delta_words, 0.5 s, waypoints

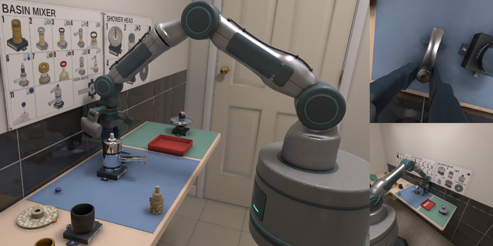R -244 448 1012, -1 100 0, -29 -1 -96, 29. Base. Camera 472, 2 30 95, 100 -7 0

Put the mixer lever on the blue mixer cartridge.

R right 4 up 95 near 33 tipaway 0 close 11 B500500500
